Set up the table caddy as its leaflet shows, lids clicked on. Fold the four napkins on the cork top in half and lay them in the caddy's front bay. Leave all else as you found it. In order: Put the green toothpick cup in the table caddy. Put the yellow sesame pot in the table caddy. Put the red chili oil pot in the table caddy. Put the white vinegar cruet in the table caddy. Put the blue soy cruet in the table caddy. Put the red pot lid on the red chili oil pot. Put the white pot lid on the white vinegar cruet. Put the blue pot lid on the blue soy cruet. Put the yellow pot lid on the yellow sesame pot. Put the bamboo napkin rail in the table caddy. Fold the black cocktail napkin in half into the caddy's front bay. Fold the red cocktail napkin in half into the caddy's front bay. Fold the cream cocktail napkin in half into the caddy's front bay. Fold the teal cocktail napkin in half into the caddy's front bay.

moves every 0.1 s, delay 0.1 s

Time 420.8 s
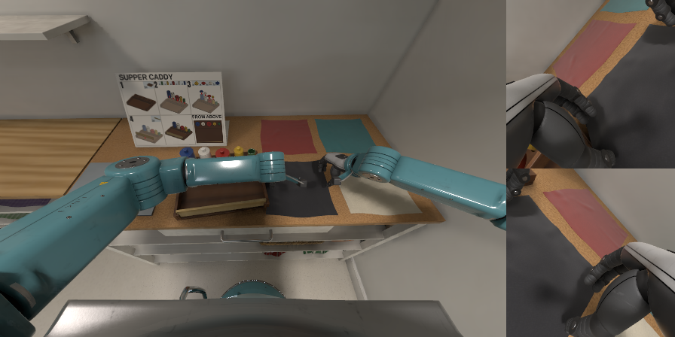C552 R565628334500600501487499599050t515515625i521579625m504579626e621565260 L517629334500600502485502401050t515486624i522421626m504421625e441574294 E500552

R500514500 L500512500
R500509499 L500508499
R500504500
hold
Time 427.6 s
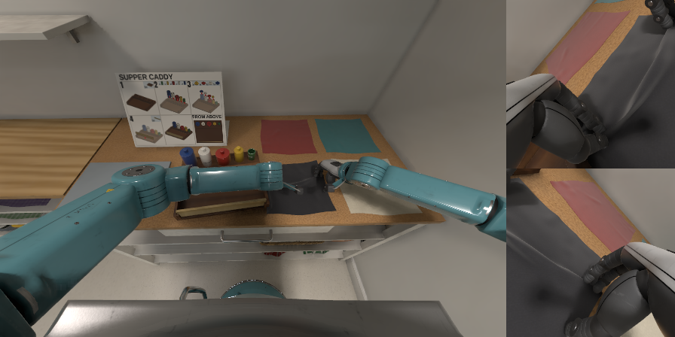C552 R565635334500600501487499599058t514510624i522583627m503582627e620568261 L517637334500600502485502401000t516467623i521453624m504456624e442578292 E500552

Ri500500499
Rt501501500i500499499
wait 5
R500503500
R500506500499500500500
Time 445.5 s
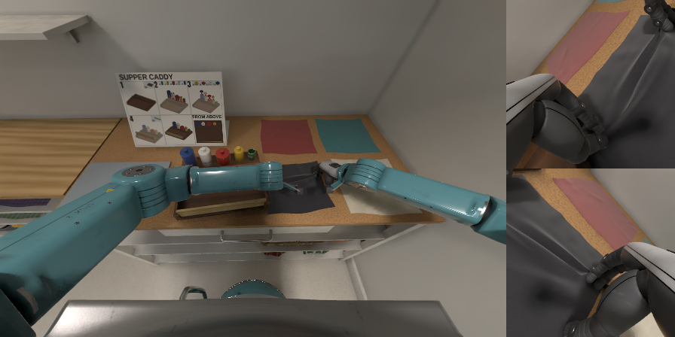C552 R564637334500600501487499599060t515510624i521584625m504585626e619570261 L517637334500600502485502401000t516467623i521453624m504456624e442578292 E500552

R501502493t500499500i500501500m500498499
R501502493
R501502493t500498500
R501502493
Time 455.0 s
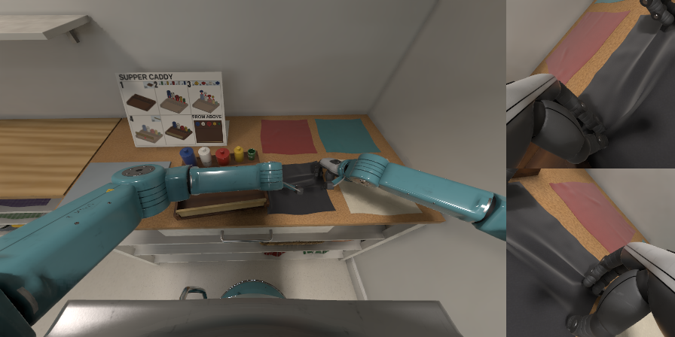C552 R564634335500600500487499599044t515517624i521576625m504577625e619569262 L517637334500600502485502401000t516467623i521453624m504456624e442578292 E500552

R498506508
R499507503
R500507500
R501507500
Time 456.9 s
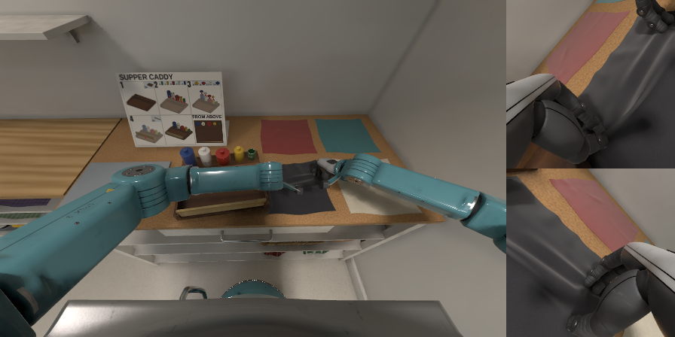C552 R563637338500600500487500599044t515517625i521576625m504576625e617571263 L517637334500600502485502401000t516467623i521453624m504456624e442578292 E500552

Rm500500499
hold
hold
Rt500501499
hold
hold
hold
hold
hold
Rt500501500
hold
hold
hold
hold
hold
hold
hold
Rt500501501
hold
hold
hold
Rt500501500
hold
hold
Rt500501499
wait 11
Rt500501501
hold
hold
hold
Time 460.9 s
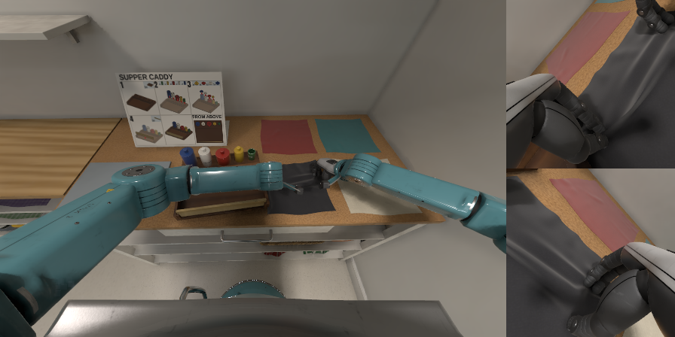C552 R563637338500600500487500599044t515517625i521576625m504576625e617571263 L517637334500600502485502401000t516467623i521453624m504456624e442578292 E500552

hold
hold
hold
Rt500501499
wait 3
R500502498t500502500i500499500m500499500
R500502497t500508500i500493500m500493500
R501502497i500492501m500492501
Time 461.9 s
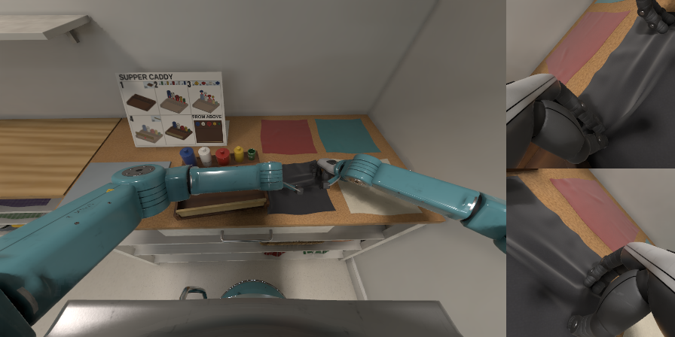C552 R563637338500600500487500599043t515518624i521575625m504576625e617571263 L517637334500600502485502401000t516467623i521453624m504456624e442578292 E500552

R501502497t501513498i500493499m500497499
R501502497t503527493i499484496m500493498
R501502496t504535487i499477492m500489496
R501501496t503527489m500489497
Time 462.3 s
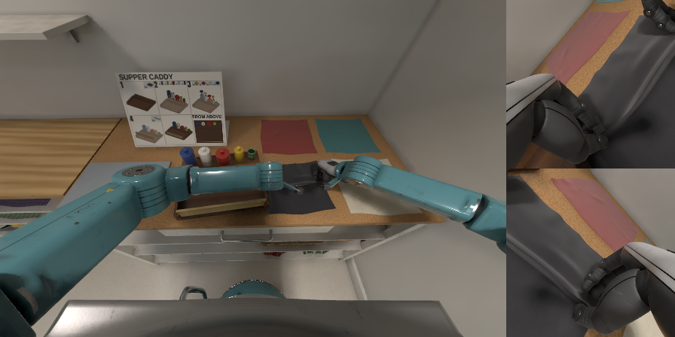C552 R564637336500600500487499599003t517544619i520557622m504565623e618571262 L517637334500600502485502401000t516467623i521453624m504456624e442578292 E500552

R500500496t501514494i500489496m500491498
Rt501507498i500491498m500496500
Rt501499502i500494499m500499502
Rt501496503i500495499
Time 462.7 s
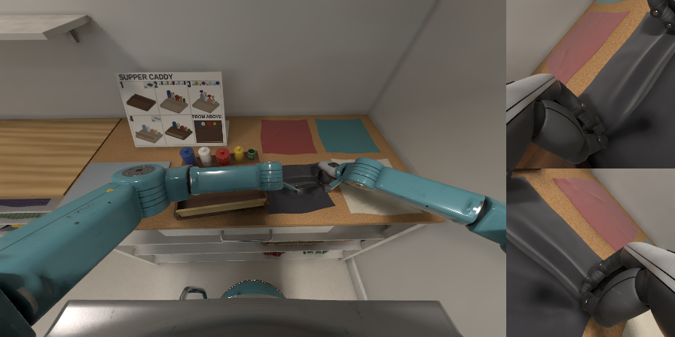C552 R564637335500600501487499599000t516548618i521558623m504558622e618571261 L517637334500600502485502401000t516467623i521453624m504456624e442578292 E500552

Rt500494504i500497500
Rt500493504i500499501m500501501
Rt500493503i500501501
R500502500t501495502
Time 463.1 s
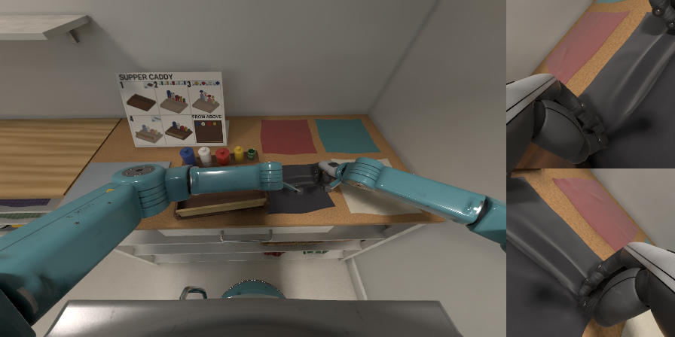C552 R564637335500600501487499599000t515542622i521556624m504559624e618571261 L517637334500600502485502401000t516467623i521453624m504456624e442578292 E500552

Rm500500501
Rt500497501i500502501
Rt500497501
Rt500497501m500501501
hold
hold
hold
Rt500498501
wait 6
Rt499500500i500499500m500499500
Rt501510497i499493498m500496499
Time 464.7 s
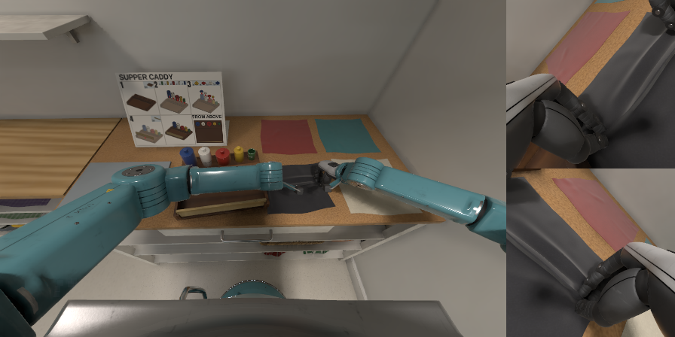C552 R564637335500600501487499599005t516538624i521557625m504559625e618571261 L517637334500600502485502401000t516467623i521453624m504456624e442578292 E500552

Rt502522491i499486494m500493497
Rt504531484i499480490m501489495
hold
Ri499480491
Rm500491496
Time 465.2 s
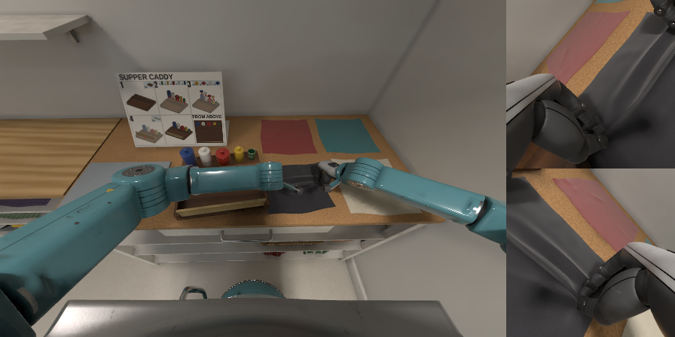C552 R564637335500600501487499599000t515542623i520555624m505556624e618571261 L517637334500600502485502401000t516467623i521453624m504456624e442578292 E500552

Rt505529484
Ri498480490m500491496
Rt505529484
Rm501491496
Ri498480490
Rt505530484
hold
R500500500 L500499500
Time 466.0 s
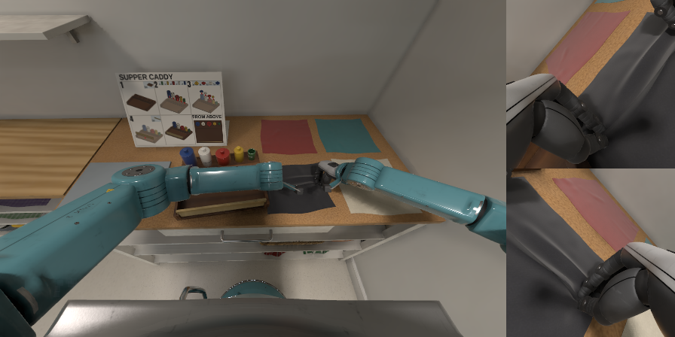C552 R564637335500600501487499599000t514543622i521554624m504554624e618571261 L517637334500600502485502401000t516467623i521453624m504456624e442578292 E500552

R500498500i498479490e501496502 L500497500
R500495499 L500495500
R500493499m501490495 L500494500
R500491499 L501493500
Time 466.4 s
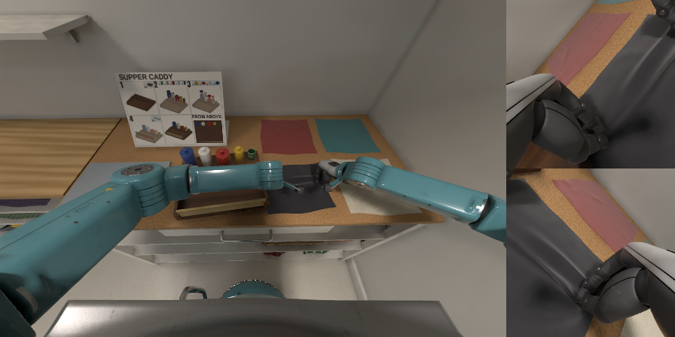C552 R563635335499600501487499599000t514550620i522548623m504555624e619569262 L517635334501600502485502401000t516466623i521453624m504456624e442577293 E500552

R501490499t505523488 L501492501
R500489498t506521488 L501490500
R499488497m500485493 L500488500
R499486499 L500487500
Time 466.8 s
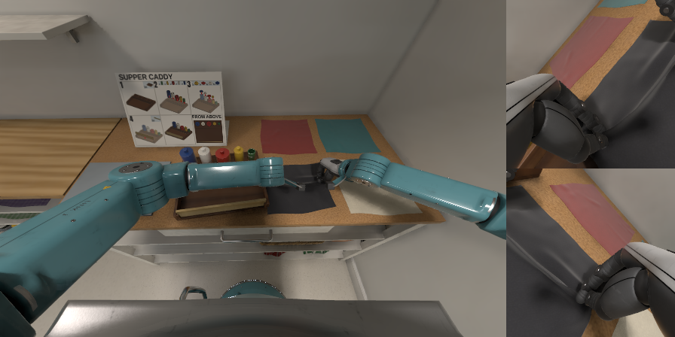C552 R563632334500600500487500599000t513553619i521546622m504558626e620568261 L517632334500600502485502401000t516466623i521453624m504456625e442576293 E500552

R500486499 L501485500
R501490498 L502488500t504466484
L503491500
R500499500 Lm501505496
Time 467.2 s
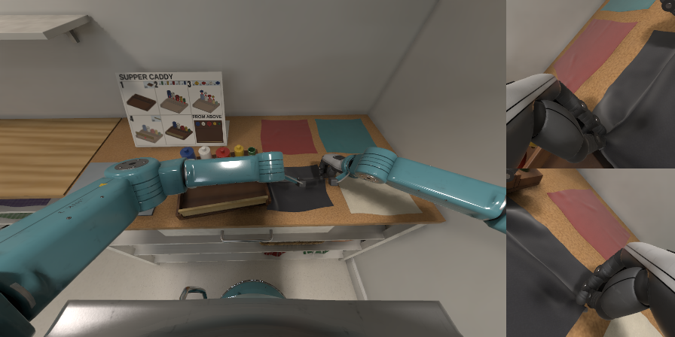C552 R564627334500600500487499599000t513556618i521545621m502553625e621566261 L517628334500600502485502401000t513465623i521455624m505460622e441575294 E500552

hold
Rt506516491
hold
hold
Rt504512493i499491496m502491496
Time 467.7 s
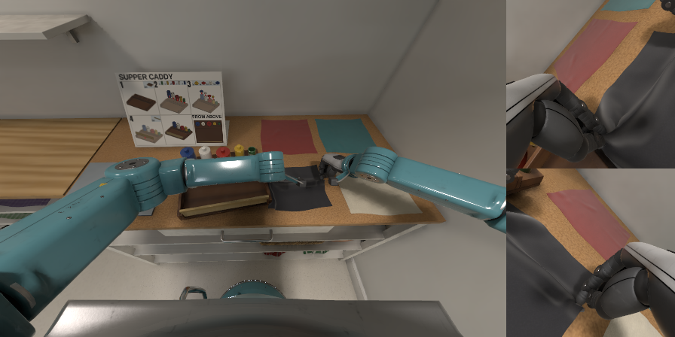C552 R564626334500600500487500599000t513556618i521545621m502553625e621566261 L517628334500600502485502401000t513464623i521455624m504459622e441575294 E500552

Rt503505497i500495499m502494497
Rt502498500i502499502m502496498
Rt502492502i504505504m502498499
Rt499489503i502506503m501499500
